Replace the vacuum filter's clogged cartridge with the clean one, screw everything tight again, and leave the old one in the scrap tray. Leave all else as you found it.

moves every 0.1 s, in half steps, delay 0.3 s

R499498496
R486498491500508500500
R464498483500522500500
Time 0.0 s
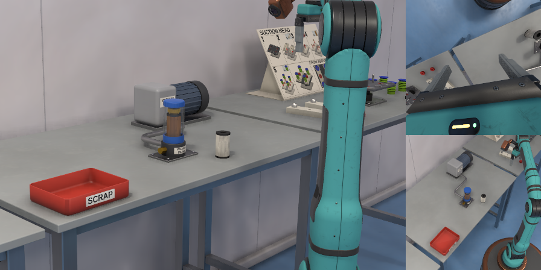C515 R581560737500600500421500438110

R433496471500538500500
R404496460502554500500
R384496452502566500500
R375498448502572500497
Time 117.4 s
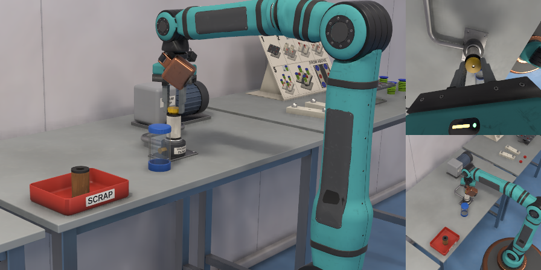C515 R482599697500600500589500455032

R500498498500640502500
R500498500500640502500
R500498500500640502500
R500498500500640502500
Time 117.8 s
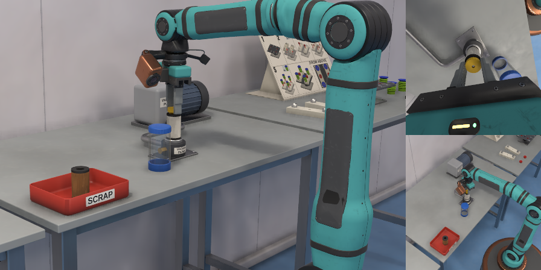C515 R482599697501600500530500405032

R500498500500640502500
R500498500502640502500
R502498500502640500500
R502498498502640500500
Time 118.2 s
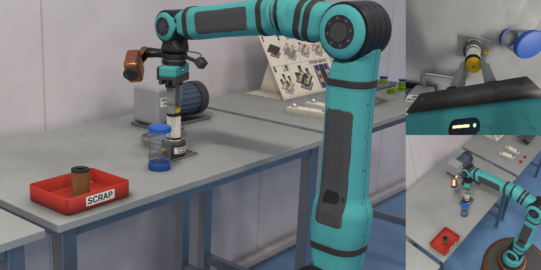C515 R482599697500600499451500413032

R502498498502640500500
R502498498502638500500
R502498498500636500500
R502498498500628500500
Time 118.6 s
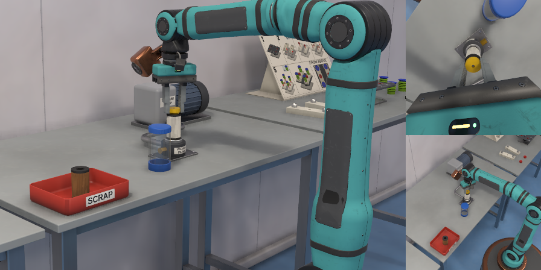C515 R482599697500600500403500477032

R502498498500616500500
R500498498500598500500
R500498498500582500500
R500498498500566500500
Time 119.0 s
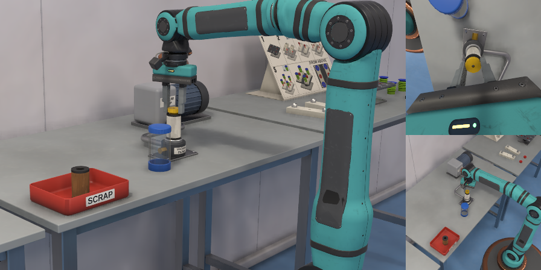C515 R482599697500600500414499552032

R500498498500552500500
R500498498500532500500
hold
hold
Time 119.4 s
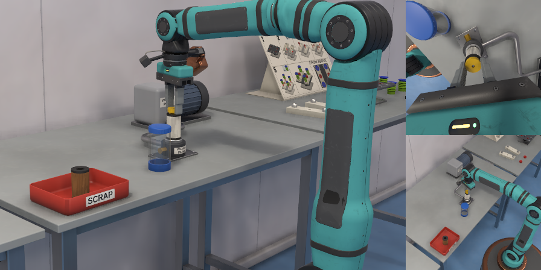C515 R482599697500600501448499585032

hold
hold
R500498498498510500500
R500498498498520500500
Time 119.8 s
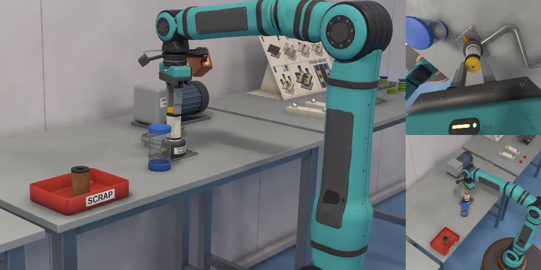C515 R482599697500600501457499590032

R500498498500526500500
R500498498500524500500
R500498498500516500500
hold
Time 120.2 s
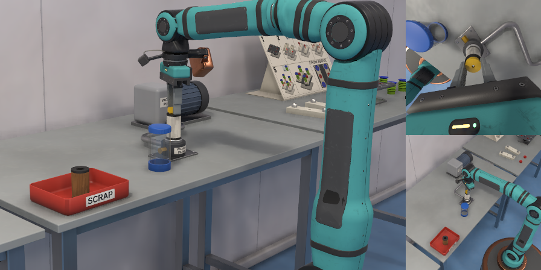C515 R482599697500600500465500593032

hold
hold
R500498498500506500500
R500498498500514500500
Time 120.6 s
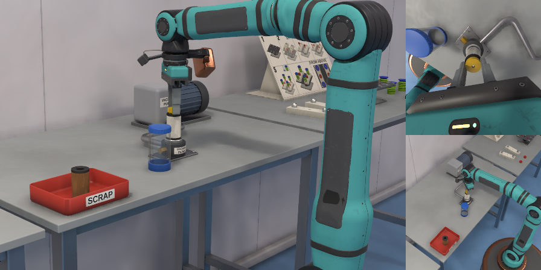C515 R482599697500600500471500596032

R500498498500516500500
R500498498500516500500
hold
hold
hold
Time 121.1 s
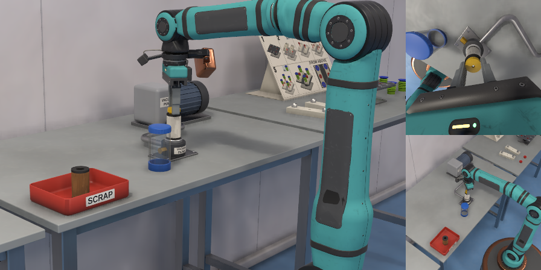C515 R482599697500600501478500597032

hold
R500498500500500500519
hold
hold
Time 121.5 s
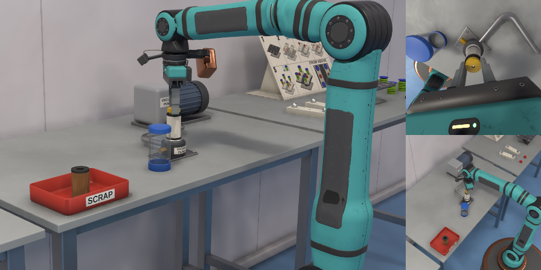C515 R482599697500600501481500598032

hold
hold
R502498498
hold
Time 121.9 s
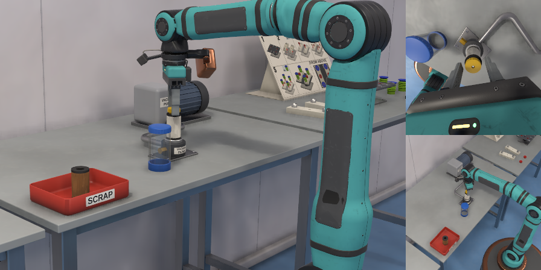C515 R482599697500600500481500598051

hold
R502480498500474500503
R501464496500444500508
R499454484500410500500
R494456471500388500505
R490472451500376500500
R485486438500372500505
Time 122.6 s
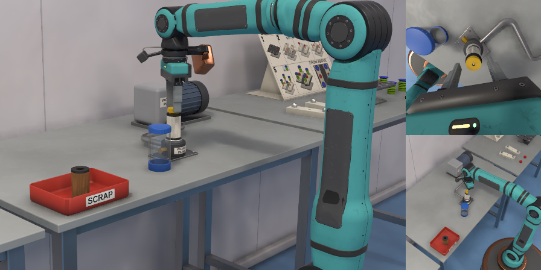C515 R482595697500600500456500590059

R483496428498370500500
R483500424498370500505
R483504424498370500500
R483504424500370502504
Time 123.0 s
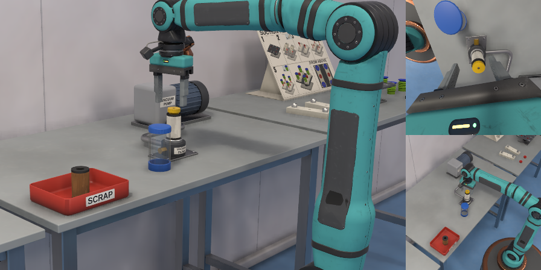C515 R480592688501600501407500537069

R483506426500370502500
R484508430498372502500
R487514444498386500500
R492518459498406500500
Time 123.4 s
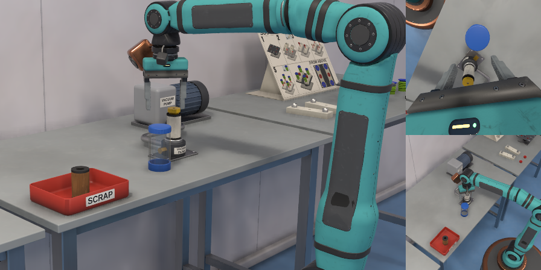C515 R477593675500600501407501463078

R497514476498440500500
hold
hold
R502500500500498500500
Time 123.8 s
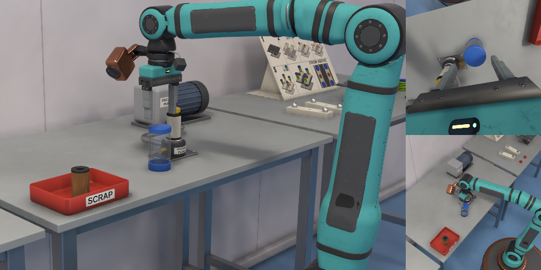C515 R475596667500600501443501418078

R502498500
hold
R502508500
R500530500
R500552500
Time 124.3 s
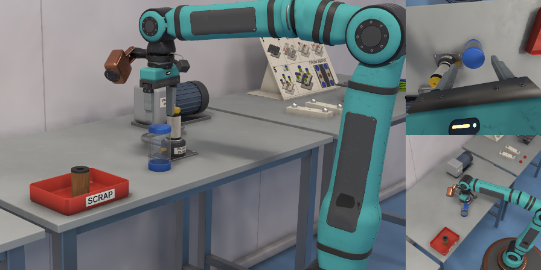C515 R475596667500600500447500415078

R502566500
R502562500
R502552500
R502534500500500502500
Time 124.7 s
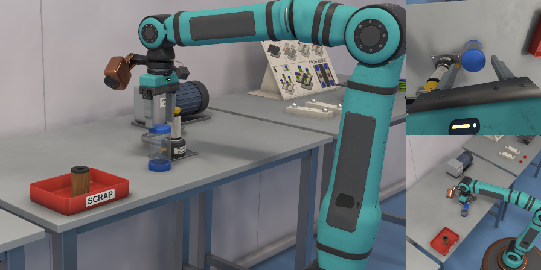C515 R475603667501600500447500415078

hold
hold
hold
hold
